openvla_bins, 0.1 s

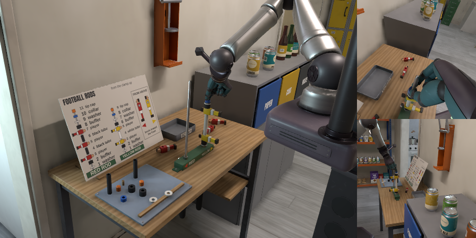R 120 -88 1216, -38 70 61, 62 -30 73, 0, tips 15 36 124, 16 56 126, 6 44 71, -10 40 62, -21 39 56. Base. Camera 652, 4 -91 -41

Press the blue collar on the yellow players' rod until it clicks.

128 131 129 128 128 128 0 128 128 128 128 128 128 128 128 128 128 128 127 128 128 127 128 128 128
